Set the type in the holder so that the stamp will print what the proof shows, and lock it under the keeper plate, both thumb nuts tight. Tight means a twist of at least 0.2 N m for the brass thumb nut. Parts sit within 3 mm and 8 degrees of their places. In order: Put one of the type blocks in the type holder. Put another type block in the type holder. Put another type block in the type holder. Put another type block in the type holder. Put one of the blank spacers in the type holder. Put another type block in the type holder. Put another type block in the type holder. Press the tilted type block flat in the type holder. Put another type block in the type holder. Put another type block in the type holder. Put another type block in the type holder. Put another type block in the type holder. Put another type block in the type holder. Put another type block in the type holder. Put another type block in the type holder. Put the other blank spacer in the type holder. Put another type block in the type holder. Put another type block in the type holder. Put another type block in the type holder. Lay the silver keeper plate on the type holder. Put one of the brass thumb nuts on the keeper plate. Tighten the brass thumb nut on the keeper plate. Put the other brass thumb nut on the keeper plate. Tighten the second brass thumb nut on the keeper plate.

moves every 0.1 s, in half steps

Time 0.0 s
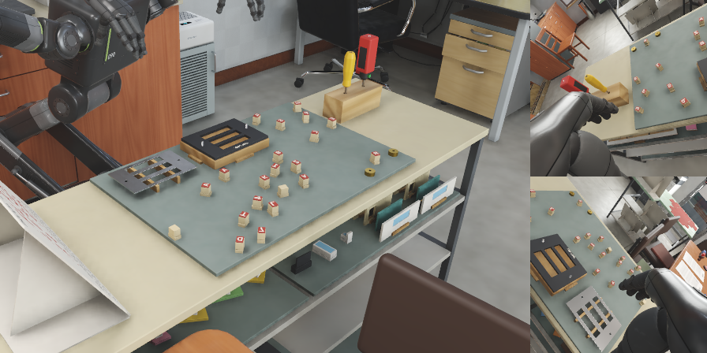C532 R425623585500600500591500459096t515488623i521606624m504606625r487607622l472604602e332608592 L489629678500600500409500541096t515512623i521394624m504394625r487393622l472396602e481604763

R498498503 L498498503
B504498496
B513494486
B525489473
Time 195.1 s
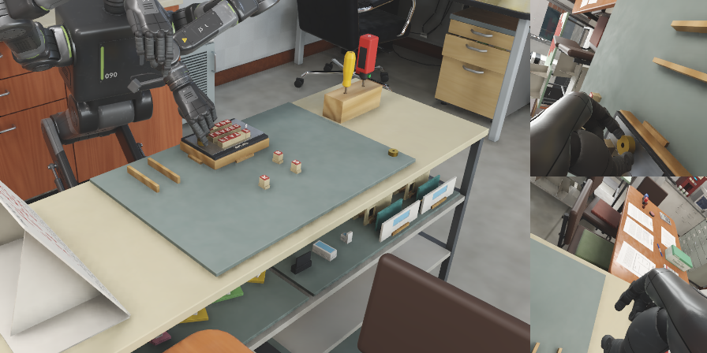C532 R454617544500600500555500416021t515522624i515572626m506543574r490540566l478539560e368602570 L471681586532594513464499593009t516470624i516437625m507455562r490457556l478458551e504606651

L497500510499620502500e589526596
L499500509499612502500e578534592
L500500507499598502500e559534576
L500498507500582500500
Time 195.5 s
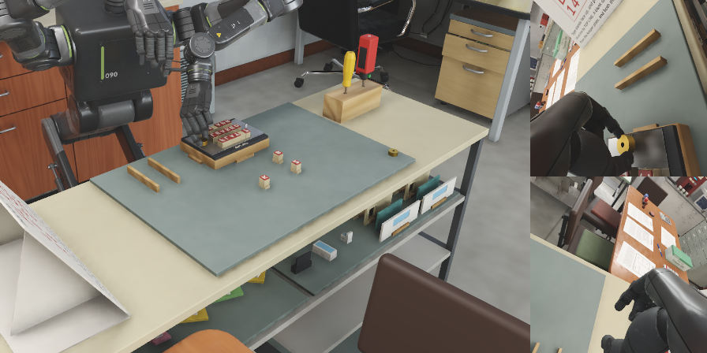C532 R454617544500600500555500416021t515522624i515572626m506543574r490540566l478539560e368602570 L471681587532594486540500592009t516470624i515436625m507455562r490457556l478458551e519611669

L500500507500572500500
L501500505500568500500
L501498503499568502500e532564517
L501498503500568500500e535594505
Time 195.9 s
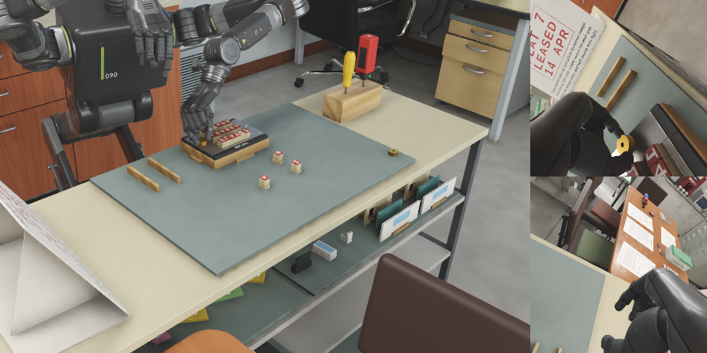C532 R454617544500600500555500416021t515522624i515572626m506543574r490540566l478539560e368602570 L471681587522594473578500562009t516470624i516436625m507455562r490457556l478458551e525619675

L502498504500570500500e527608491
L502498504500574500500e515610479
L504500505500588500500e500616458
L505500503501604498500
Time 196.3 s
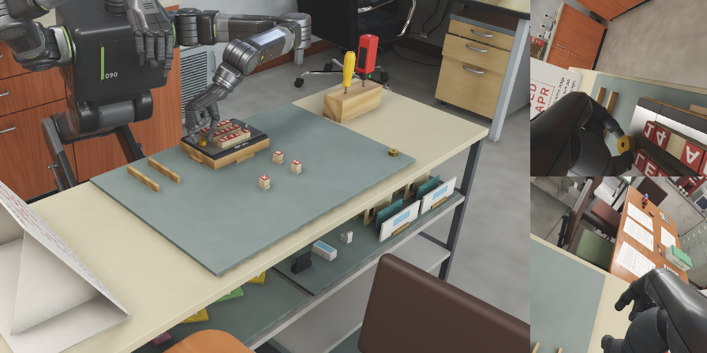C532 R454617544500600500555500416021t515522624i515572626m506543574r490540566l478539560e368602570 L471681587505594466599500514009t516470624i516436625m507455562r490457556l478458551e529641672

L506500501501616498500
L507500500500622500500
L505500499500626500500e433496391
L507500497499626497500
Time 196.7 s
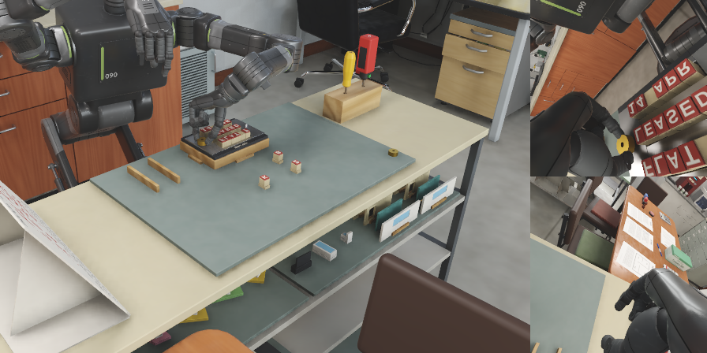C532 R454617544500600500555500416021t515522624i515572626m506543574r490540566l478539560e368602570 L472682587477594473577501436009t516470624i515436625m507455562r490457556l478458551e520647654

L504498498499608497500e424470409
L503500499499588497500e435450430
L501500498499578497500e436414447
L503498499499560497500e441410462
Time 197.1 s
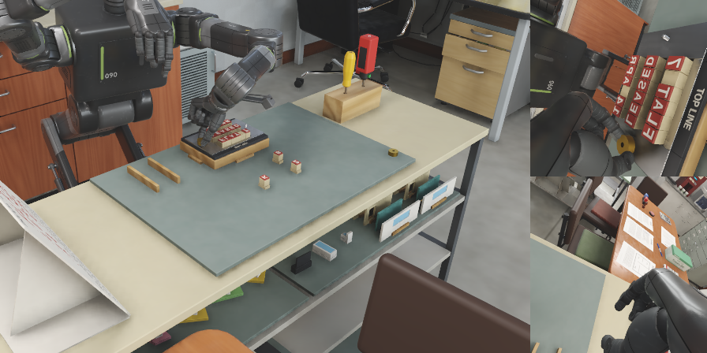C532 R454618544500600500555500416021t515522624i515572626m506543574r490540566l478539560e368602570 L472682587465593493521500402009t516470624i515436625m507455562r490457556l478458551e507637639

L503498499499532497500
L503498502
hold
hold
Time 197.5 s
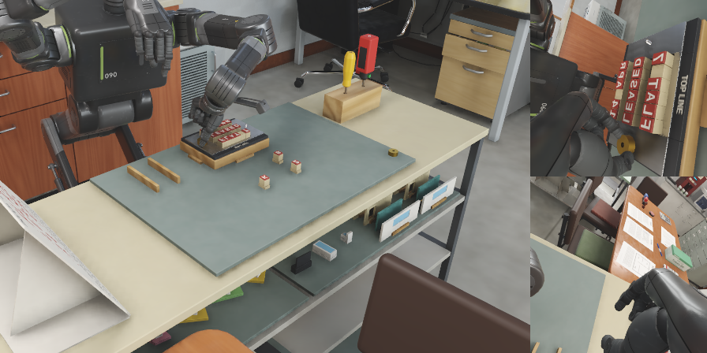C532 R454617544500600500555500416021t515522624i515572626m506543574r490540566l478539560e368602570 L472682587465594498507500400009t516470624i515436625m507455562r490457556l478458551e503631637

L501498503500500500500
hold
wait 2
L501498503t500483494i503519493
hold
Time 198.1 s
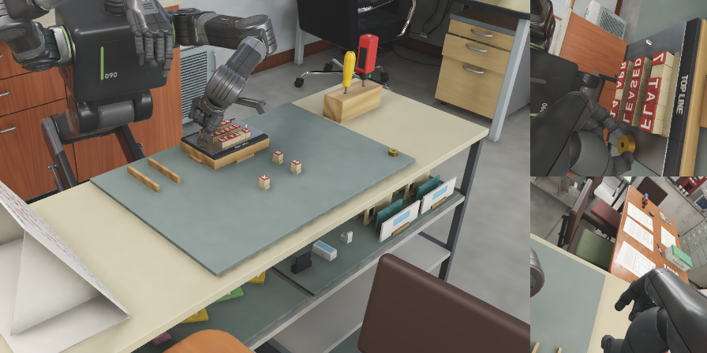C532 R454617544500600500555500416021t515522624i515572626m506543574r490540566l478539560e368602570 L472681587465594498507500400009t516470624i515436625m507455562r490457556l478458551e502631636

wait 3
Lt500491498i501510498
Lt500500501i500501500
L501496503498498499500t500501500i500499500
L501494503498496499500t500501500i500499500
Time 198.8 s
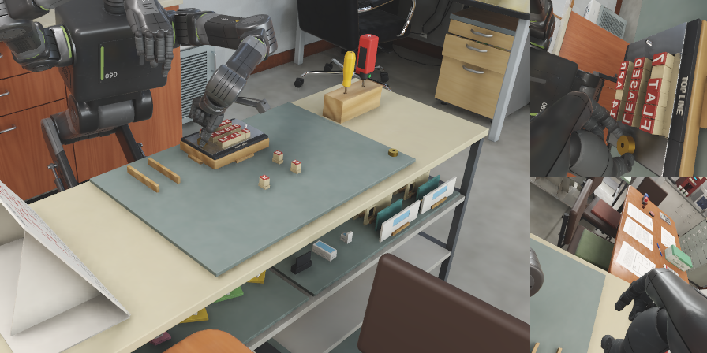C532 R454617544500600500555500416021t515522624i515572626m506543574r490540566l478539560e368602570 L472681587465594497508500400012t515472624i515435626m507455562r490457556l478458551e503630637

L501480503500492500500t500502499i500498499
L501468503500482500500t500502500i500498500
L499474506501444498500t500503500i500497500m500500501e533486534
L497488510501406498500i500497500m500501505r500502504l500500503e563484566
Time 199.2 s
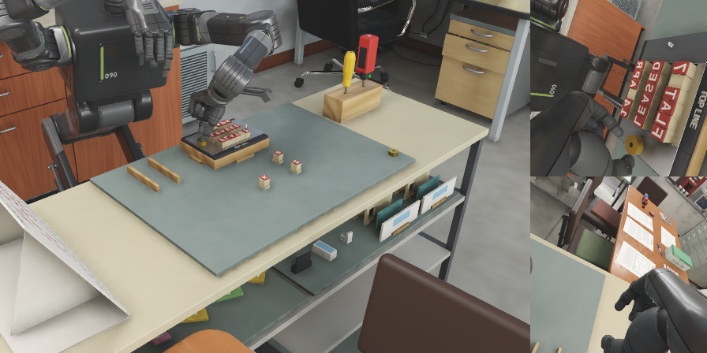C532 R454617544500600500555500416021t515522624i515572626m506543574r490540566l478539560e368602570 L472677587468594489533500406015t515474624i515432626m506455563r490457556l478458551e506628640

L497494510500384500500t500502500m500502507r500501504l501502505e583502590
L495496509499376502500m500502508r500501507l500501503
L494496506499376502500m500500506r500501505l501502504
L492496505499380502500r500501505l500501504e551476601
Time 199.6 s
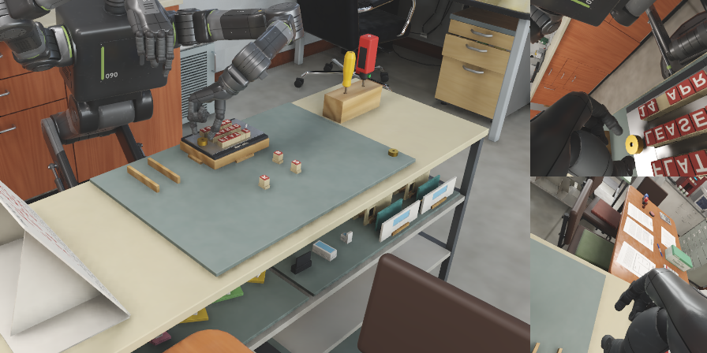C532 R454617544500600500555500416021t515522624i515572626m506543574r490540566l478539560e368602570 L472677587488594469592499462017t515475624i515430625m507457572r490460564l478460557e521628660

L491496504499382502500r500500502l501501503e531454591
L491496504499386502500m500500502r500500502l500500502e508432575
L492498502498398503500e490422555
L491498499496412502500
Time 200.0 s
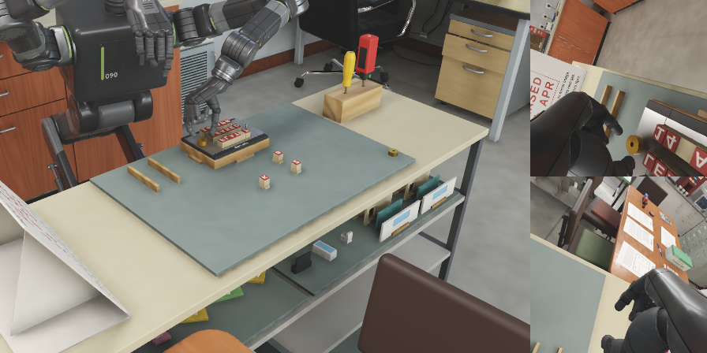C532 R454617544500600500555500416021t515522624i515572626m506543574r490540566l478539560e368602570 L472677587512594469594500535017t515475624i515430625m507457574r490460566l478461559e523615675

L492498498497420501500e428374507
L493496500498436499500
L495496501498456499500
L497498501500468500500
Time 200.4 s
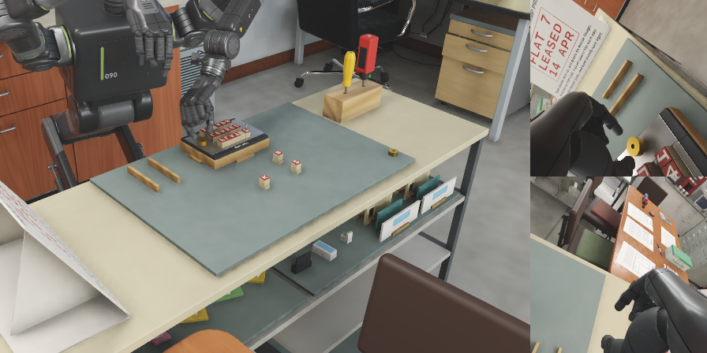C532 R454617544500600500555500416021t515522624i515572626m506543574r490540566l478539560e369602570 L471677587523594475572500569017t515475624i515430625m507457574r490460566l478461559e508592675

L500498500500472500500
L502498501500474500500e432454484
L499498502501474498500e456472487
L497498501500474500500e476488490
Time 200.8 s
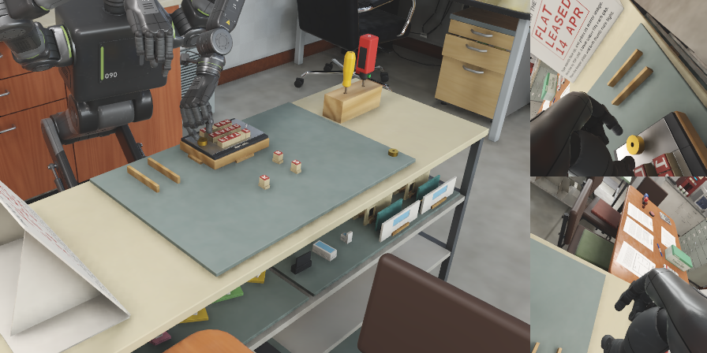C532 R454617544500600500555500416021t515522624i515572626m506543574r490540566l478539560e369602570 L471677587528594481559499581017t515475624i515430625m507457574r490460566l478461559e495582672

L497498501498472499500e485494491
L497498501498472499500e505506491
L497498498500456500500e524522484
L498498496500432500500e513524468
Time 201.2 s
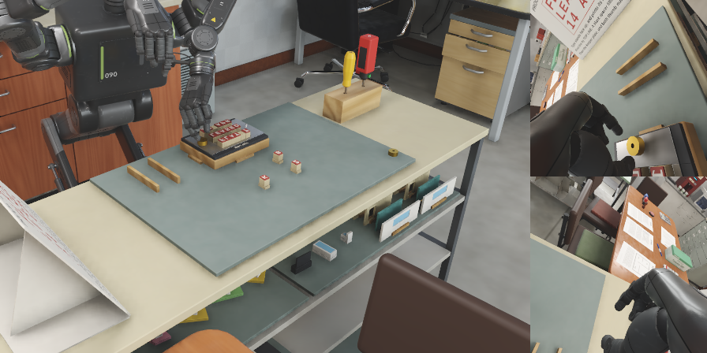C532 R454617544500600500555500416021t515522624i515572626m506543574r490540566l478539560e368602570 L471677587532594488535500594017t515475624i515430625m507457574r490460566l478461559e495583671

L500498496500412500500e503530448
L500496493498400499500e502542428
L499498495498390499500e504564409
L500498496500382500500e501584398
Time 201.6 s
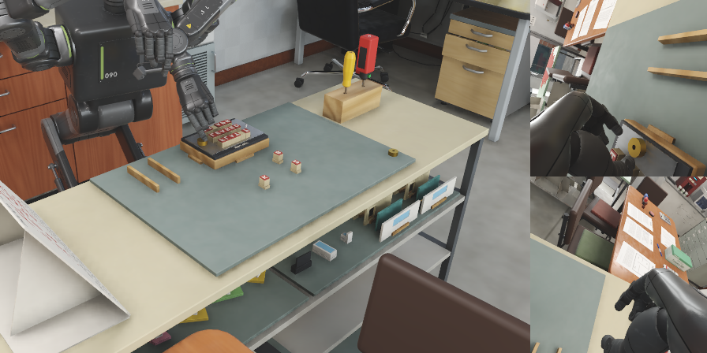C532 R454617544500600500555500416021t515522624i515572626m506543574r490540566l478539560e368602570 L471677586532594511466501594017t515475624i515430625m507457574r490460566l478461559e496591658

L502500497502380501500e478574402
L505504499503378499500
L503506502501382498500
L501512503501406498500
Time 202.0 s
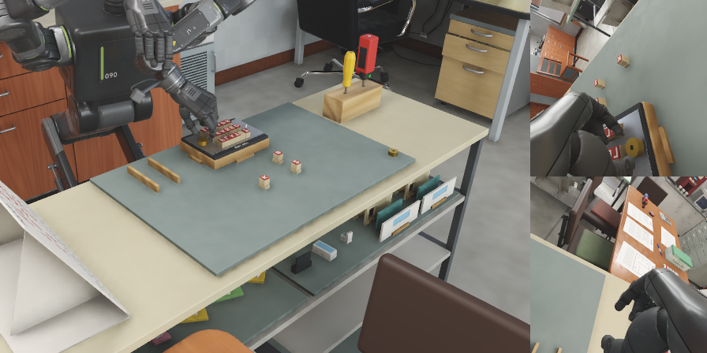C532 R454617544500600500555500416021t515522624i515572626m506543574r490540566l478539560e368602570 L472678586513594531408500538017t515475624i515430625m507457574r490460566l478461559e489603641

L502520501503436499500e468526464
L502520501502466501500e485520479
L501514503e495512490
L501506503
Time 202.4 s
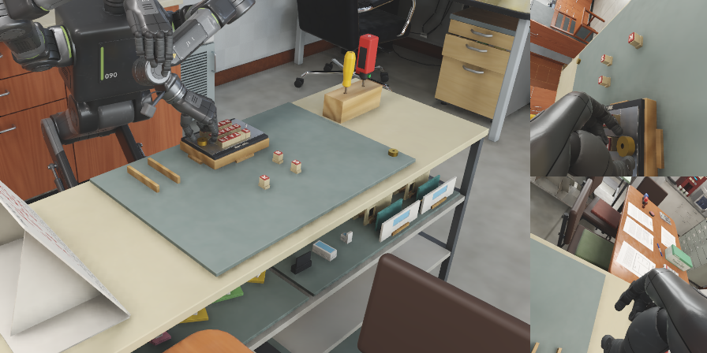C532 R454618544500600500555500416021t515522624i515572626m506543574r490540566l478539560e368602570 L472681586506594534402500517017t515475624i515430625m507457574r490460566l478461559e486607636

hold
L501500503
hold
hold
Lt500497500i500504500
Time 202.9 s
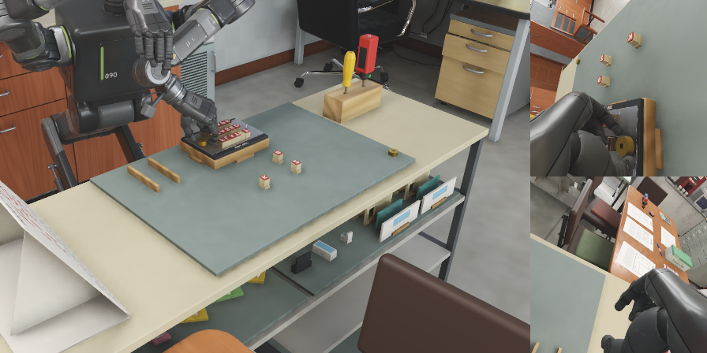C532 R454617544500600500555500416021t515522624i515572626m506543574r490540566l478539560e368602570 L472682586506594534402500518017t515475624i515430625m507457574r490460566l478461559e486607635

L498498503500502500500
Li500504500
L499496502498504499500t500497501i500505500
L501496503498506499500
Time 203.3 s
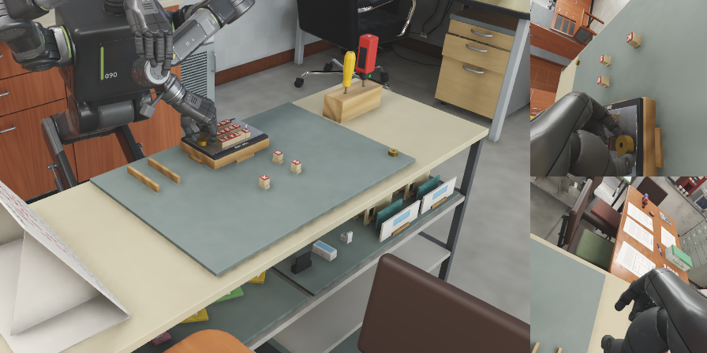C532 R454617544500600500555500416021t515522624i515572626m506543574r490540566l478539560e368602570 L471682586507594534402500519012t515473624i515434625m507457574r490460566l478461559e486607636

L501498503500516500500t500497500i500500499
L498498503500552500500t500494498i501507498m500499499r500500499
L495498504500592500500t501487496i502514496m500500497r500500497l501500498e539476540
L496498507500614500500t501480494i503520494
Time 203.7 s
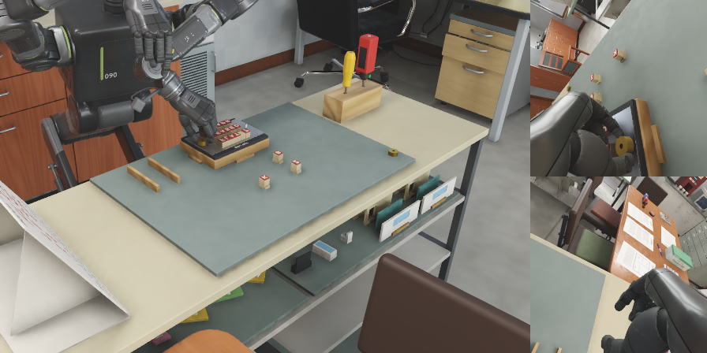C532 R454618544500600500555500416021t515522624i515572626m506543574r490540566l478539560e368602570 L471682586518594529414500551011t516472624i515436625m507456573r490460565l478461559e489604640

L495498509500620500500m500500497r500500497l501499497e574486566
L497498510499622502500t501480494m500500497r500500497e586496578
L497498510499622502500m500500497r500500497l501500498e594510588
L498498511499622502500m500500497r500500497l500500498e597528594
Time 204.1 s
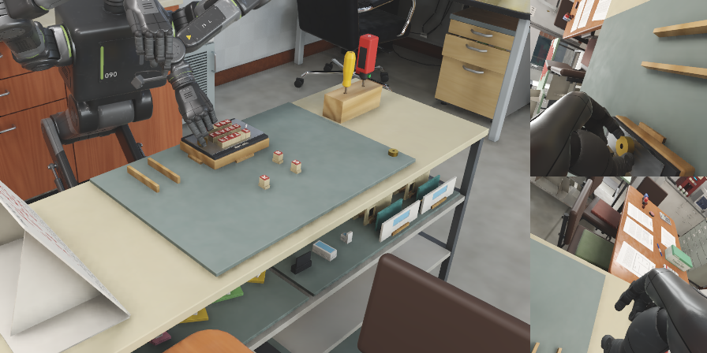C532 R454617544500600500555500416021t515522624i515572626m506543574r490540566l478539560e368602570 L471682587534594507481500598009t516471624i515437625m507457569r490460562l479460556e505602655

L501498510500618500500e588536594
L502498508499600502500m500500497r500499497l500500498e564530579
L503498507499578502500e536512557
L503498507499566502500i503519493m500500497r500499497l500499498
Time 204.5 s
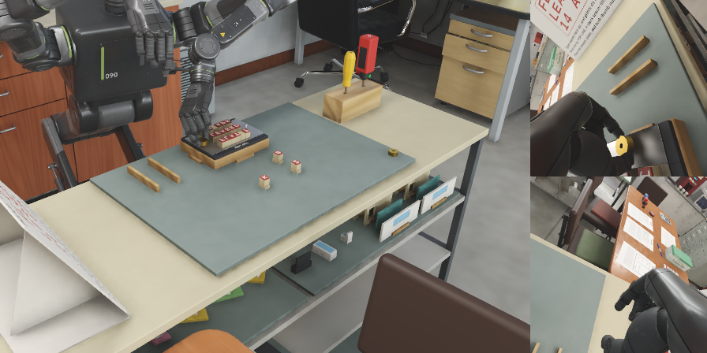C532 R454617544500600500555500416021t515522624i515572626m506543574r490540566l478539560e368602570 L471682587530594483549500587009t515471624i515437625m507456566r490459558l479460553e517607670

L504498505502562501500
L502498504501562503500e539558521
L503498502499560502500m500499499r500499499l500499499e548594513
L505498503499560502500
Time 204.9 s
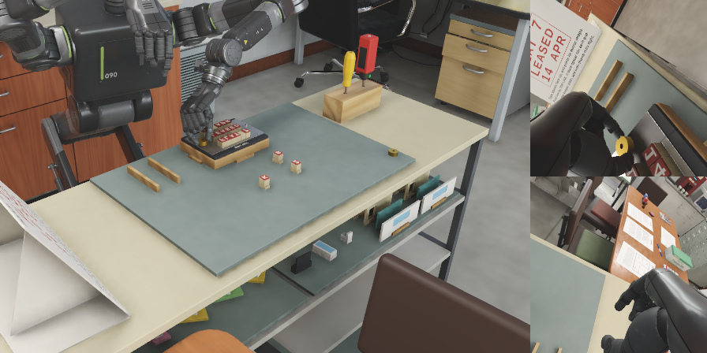C532 R454617544500600500555500416021t515522624i515572626m506543574r490540566l478539560e368602570 L471682587520594472581500559009t515471624i515437625m507456564r490459557l478459552e524617676

L505498503500564500500
L505498503501574498500
L505498503500582500500
L506498501502592501500e489554444
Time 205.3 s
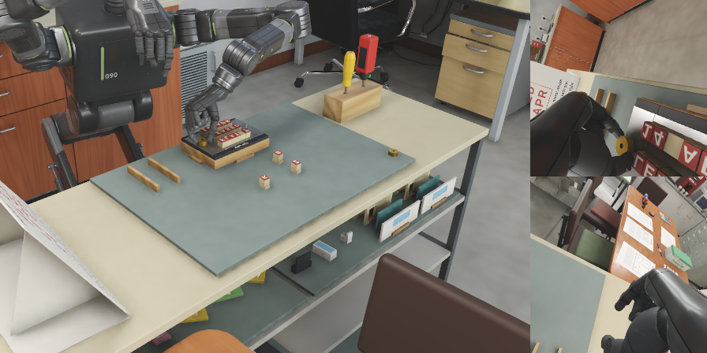C532 R454617544500600500555500416021t515522624i515572626m506543574r490540566l478539560e368602570 L471682588505594466599500514010t515471624i515437625m507455563r490458556l478458551e528632673

L507498500502606501500
L505498499501618498500e456530403
L504498498501622498500
L503498495501624498500e423504385
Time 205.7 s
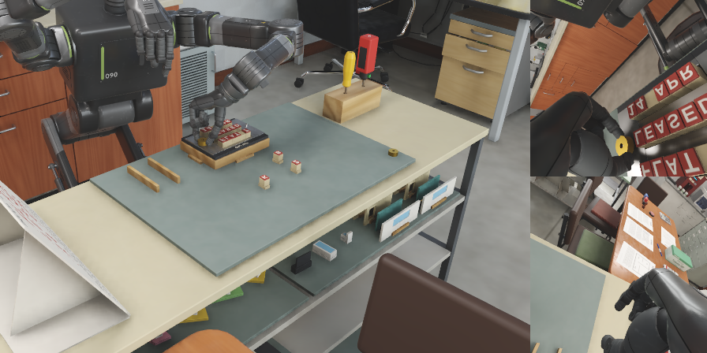C532 R454617544500600500555500416021t515522624i515572626m506543574r490540566l478539560e368602570 L472682587480594472580499441009t515471624i515437625m507455563r490458556l478458551e521639656

L503498495503622499500
L500498496501600498500
L498498499501556498500
L497496501502520497500
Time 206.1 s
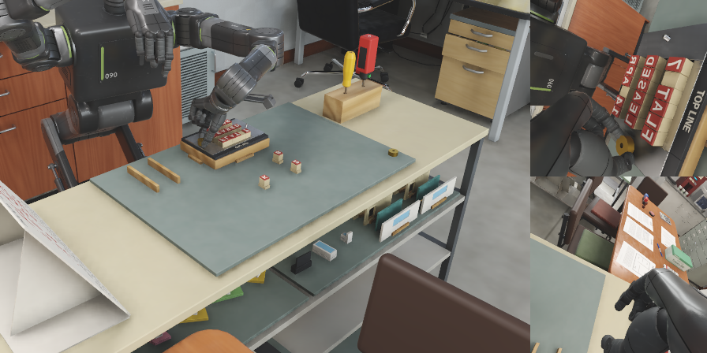C532 R454618544500600500555500416021t515522624i515572626m506543574r490540566l478539560e368602570 L472682587466594490527500404010t516471624i515437625m507455563r490458556l478458551e509639640

Le489492491
hold
hold
Lt500484495i502515495r500499500
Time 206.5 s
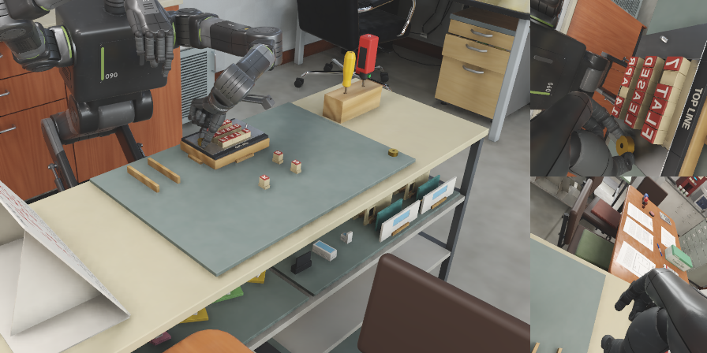C532 R454617544500600500555500416021t515522624i515572626m506543574r490540566l478539560e368602570 L472682587467594492526500403010t516471624i515437625m507455563r490458556l478458551e508638640

Lt500494499i501506499
L498496503500498500500t500501500i500499500r500501500
L498492503500496500500t500501500i500499500r500501500
L499480502500492500500t500501500i500498500
L499468502498482499500t500501500i500498500
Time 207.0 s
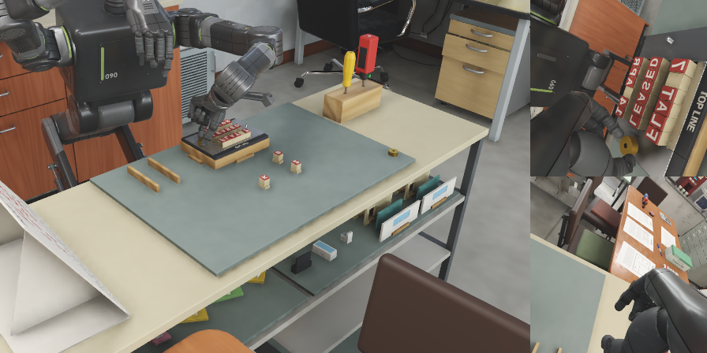C532 R454617544500600500555500416021t515522624i515572626m506543574r490540566l478539560e368602570 L472680587467594490530501404013t516473625i515435625m507455563r490458556l478458551e508638640

L500472504498444499500t500503500i500497500e538490542
L498486508500406500500t499503500i500497500m500501505r500500503l501502502e565496575
L497496510500384500500i500497500m499500506r500501504l500501503e574494594
L495498509500378500500m499500506r500501507l500502506e569492603
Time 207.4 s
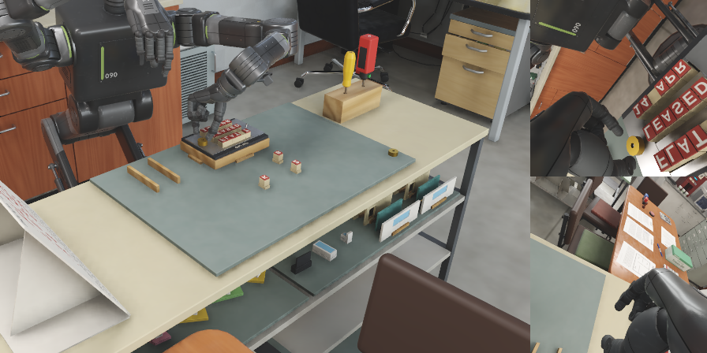C532 R454617544500600500555500416021t515522624i515572626m506543574r490540566l478539560e368602570 L472677587481594473581499441017t516476625i515431625m506456568r491459560l478460554e519636653

L494496506499378502500m500500506e557484603
L492498505498380503500m500501504r500500504l500500503e542472596
L492496502498390503500m500501503l501500502e525456578
L490496501499400502500m500500502r500500502
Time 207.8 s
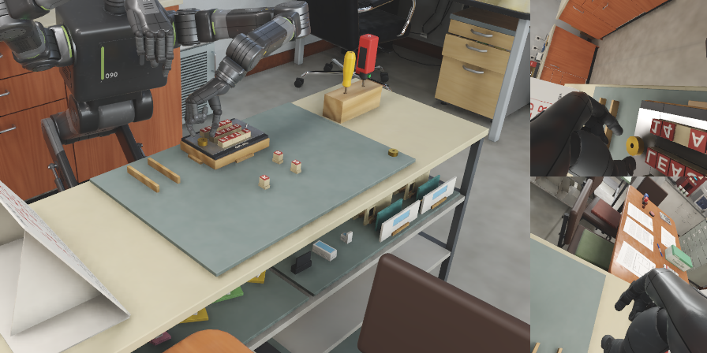C532 R454617544500600500555500416021t515522624i515572626m506543574r490540566l478539560e368602570 L472677587506594467599499517017t515476625i515430625m506457573r491459565l479460558e527629672

Re503502499 L491498499499412502500e488420535
L494498499497424501500l500500501
L496496500497432501500
L496498500500436500500
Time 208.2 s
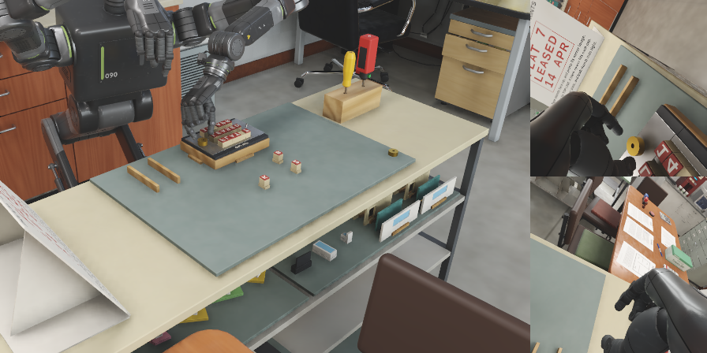C532 R454617544500600500555500416021t515522624i515572626m506543574r490540566l478539560e368602570 L471677587522594474577500564018t515476625i515430625m507457574r491459566l479461559e523613676

L496498500500434500500e471456482
L494498499500432500500e487498468
L495498497498430499500e498528457
L499498495498422499500
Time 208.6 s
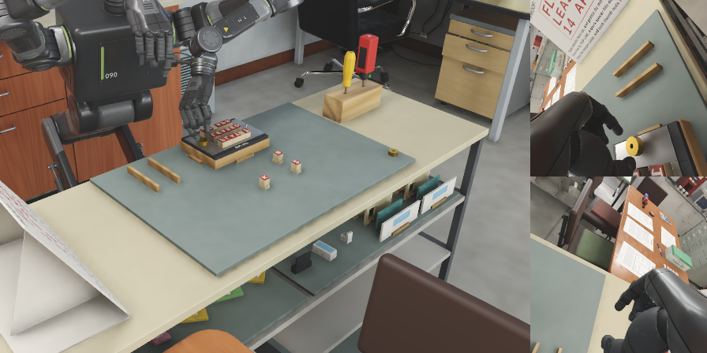C532 R454618544500600500555500416021t515522624i515572626m506543574r490540566l478539560e369602570 L471677587531594487539499592018t515476625i515430625m507457574r491459566l479461559e519610671

L499498495500404500500
L497496493500388500500
L497496493498380499500
L501496494499378497500e406478408
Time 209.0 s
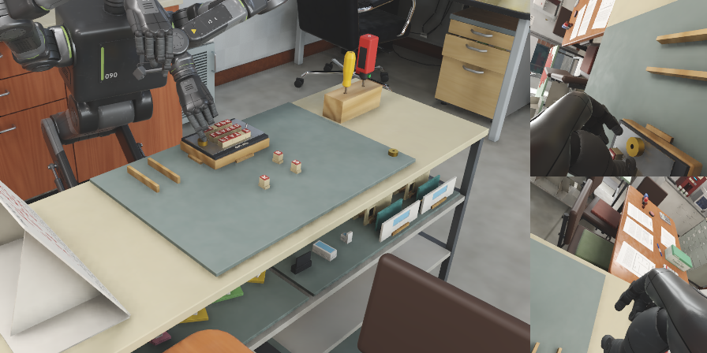C532 R454617544500600500555500416021t515522624i515572626m506543574r490540566l478539560e369602570 L471677586531594511465500594018t515476625i515430625m507457574r491459566l479461559e508606655

L505498496501378498500
L504500498501378498500e411496427
L504504500503378499500
L504506500501386498500e437522445
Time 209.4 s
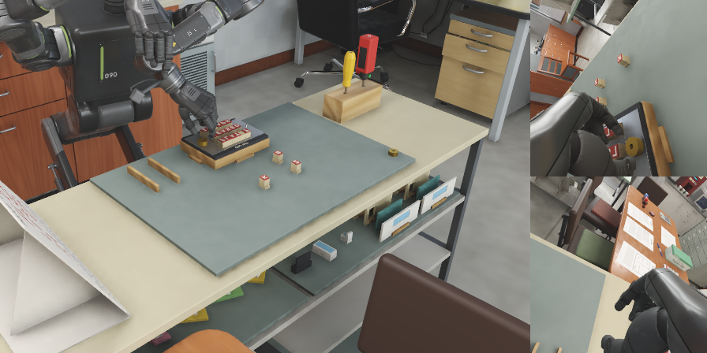C532 R454618544500600500555500416021t515522624i515572626m506543574r490540566l478539560e368602570 L472678586512594532407500536018t515476625i515430625m507457574r491459566l479461559e491606640

L503514502500414500500
L502520504500446500500
L502518504500474500500
L501512503
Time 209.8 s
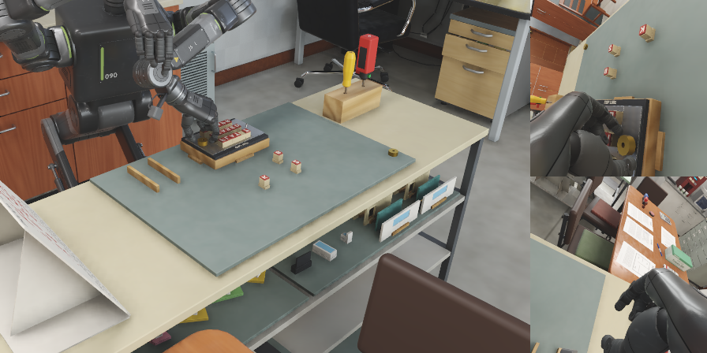C532 R454617544500600500555500416021t515522624i515572626m506543574r490540566l478539560e368602570 L472681586501594534400500503018t515476625i515430625m507457574r491459566l479461559e487611634

L501504503500498500500
hold
hold
L501498503500502500500t500498500i500501500
Lt500494500i500505500
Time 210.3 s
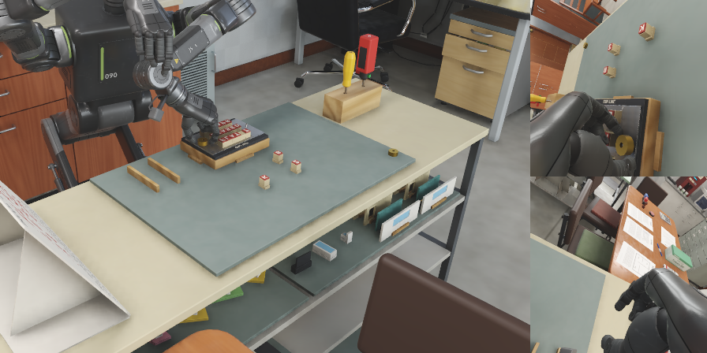C532 R454617544500600500555500416021t515522624i515572626m506543574r490540566l478539560e368602570 L472682586501594534400500503017t515476625i515430625m507457574r491459566l479461559e487611634

L501496503500502500500
L501496503500504500500t500495500i500505500
L501498503500506500500t500497499i500503499
L499498502500516500500t500489497i501510497m500500498r500500498l500500499
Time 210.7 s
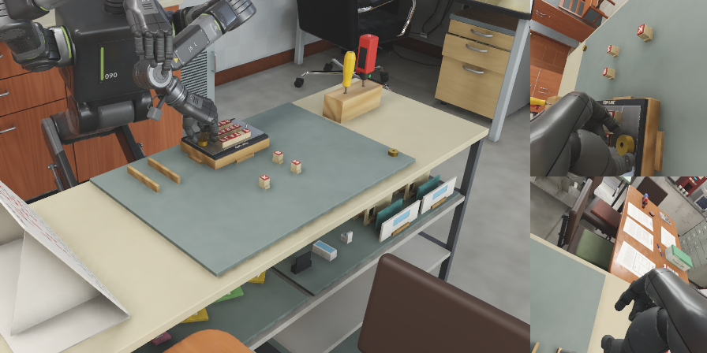C532 R454617544500600500555500416021t515522624i515572626m506543574r490540566l478539560e368602570 L472682586502594534400500505011t516472625i515434626m507457574r491459566l479461559e487611634

L496498502499552502500t501482494i502516495m500500497r500500497l500500497
L495498504499590502500t501480493i503518494m500500497l501500497e533474534
L494498506500612500500i503518494m500500497r499500497
L494496506500618500500t501481494m500500497r499500497l501499498e560474560
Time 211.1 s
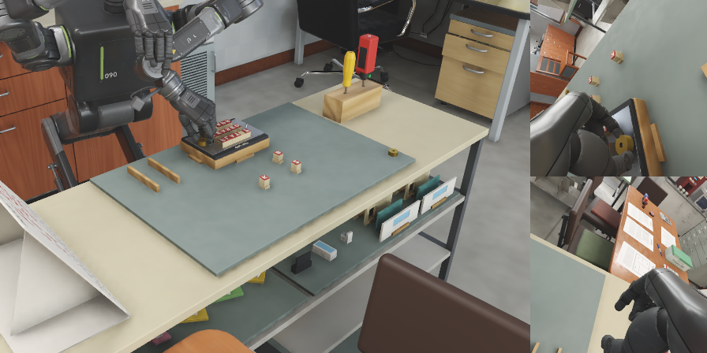C532 R454617544500600500555500416021t515522624i515572626m506543574r490540566l478539560e368602570 L471682587519594529416500555008t516469624i515436625m507457571r490460563l479461557e492607640

L496498507500620500500i503518494m500500497l500500498e574484571
L498496508499620502500m500500497r500500497l500500498e584498582
L498496508499618502500m500500497l500500498e593516589
L499498509499616502500e591530593
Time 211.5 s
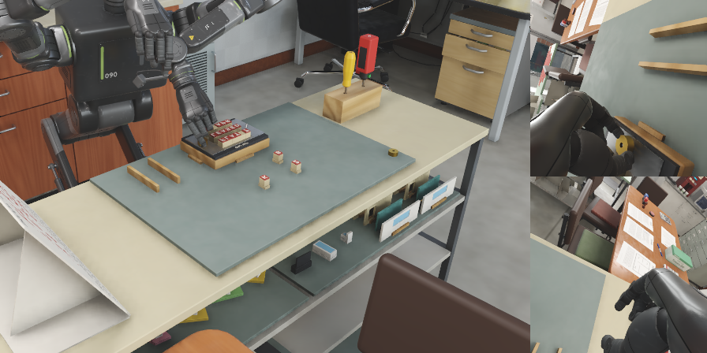C532 R454618544500600500555500416021t515522624i515572626m506543574r490540566l478539560e368602570 L471682587534594506484499599008t516470624i515436625m507456567r490460559l479460554e508606655

L500498507499608502500t500481494m500500497r500499498l500499498e576534586
L500498507499596502500e558524578
L500498507499586502500
L501498505500576500500m500499498r500499499l500499499e527514544
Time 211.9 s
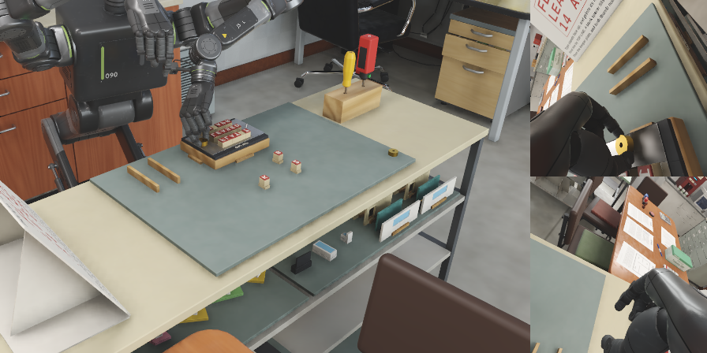C532 R454617544500600500555500416021t515522624i515572626m506543574r490540566l478539560e368602570 L471682587530594483551499586008t516469624i515436625m507456564r490459557l478459552e520610671

L502498504500568500500
L501496503500562500500e530554516
L501496503499564502500r500499499e538594507
L502498501500572500500e536616494
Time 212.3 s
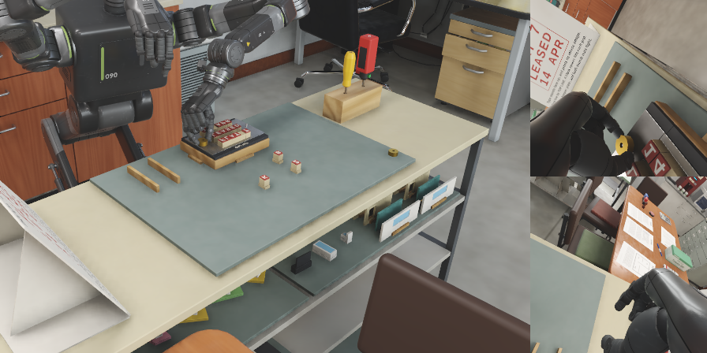C532 R454617544500600500555500416021t515522624i515572626m506543574r490540566l478539560e368602570 L471682587519594472583500555009t516470624i515436625m507455562r490458557l478458551e526620676

L503498502500578500500e523616481
L503498502500586500500e507608465
L505498503500602500500
L504498500500614500500
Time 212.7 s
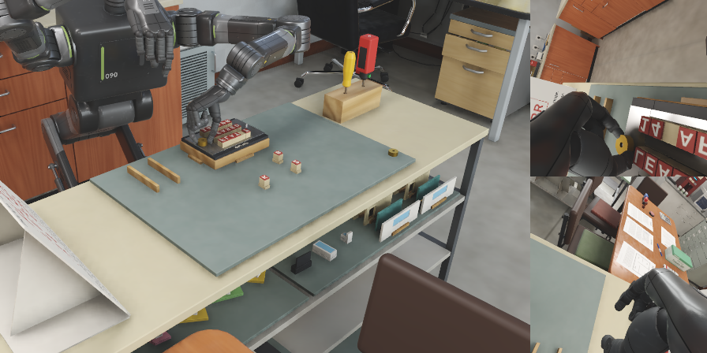C532 R454618544500600500555500416021t515522624i515572626m506543574r490540566l478539560e368602570 L472682587500594466600500499008t517469624i515436625m507455562r490457556l478458551e528641670

L504498500500620500500
L503498499501620498500e438504394
L504498498501620498500e426484391
L502498497502614497500
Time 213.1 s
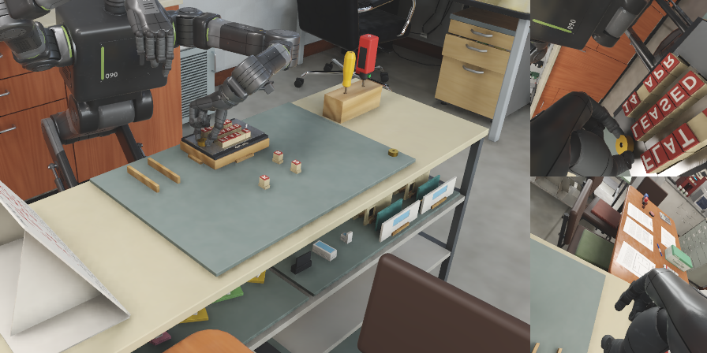C532 R454617544500600500555500416021t515522624i515572626m506543574r490540566l478539560e368602570 L472682587474594476567500426009t516469624i515436625m507455562r490457556l478458551e518643651

L501498498502596497500e426482418
L498498499500582496500e431448437
L498498499500570496500t498482494i503519494e434418455
L499496502500542496500
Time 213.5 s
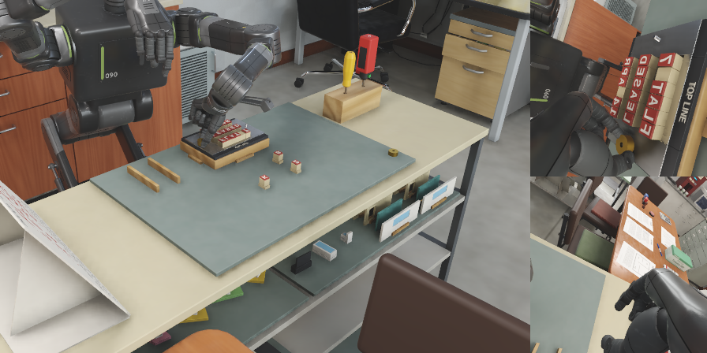C532 R454617544500600500555500416021t515522624i515572626m506543574r490540566l478539560e368602570 L472682587465593495514500401009t517469624i515436625m507455562r490457556l478458551e505634638

Le476472485
hold
L501498503499502497500
Lt499483495i503518494
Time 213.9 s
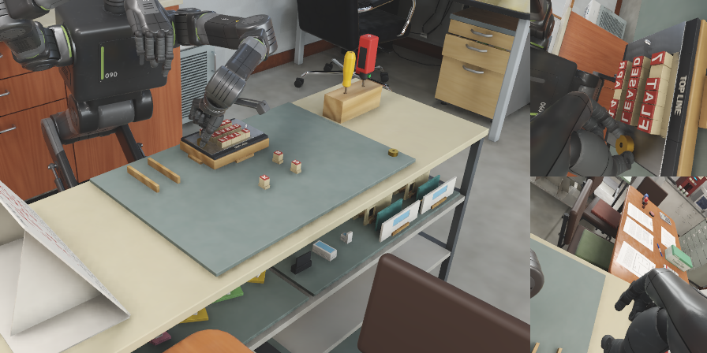C532 R454617544500600500555500416021t515522624i515572626m506543574r490540566l478539560e368602570 L472682587466594498507500400009t516469624i515436625m507455562r490457556l478458551e503630637

Lt499484495i503516494
Lt499492498i501508498
L501496503500498500500t500499500i500499500
Lt500501500
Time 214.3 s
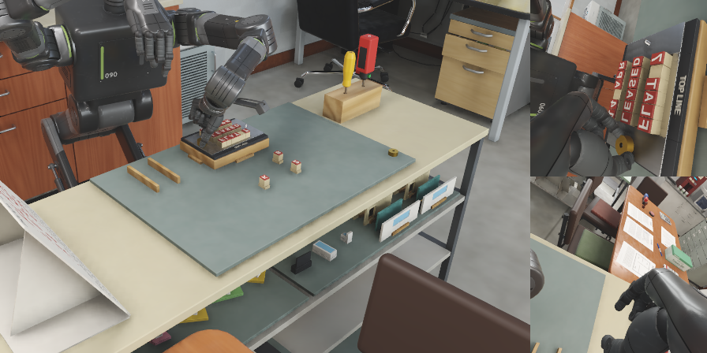C532 R454617544500600500555500416021t515522624i515572626m506543574r490540566l478539560e368602570 L472682587466594498506500400009t516470624i515436625m507455562r490457556l478458551e502630637

L501494503500498500500t500501500i500499500
L500484504500494500500t500502500i500498500
L500470504500488500500t500503500i500497500
L500470504500460500500t500504500i500497500
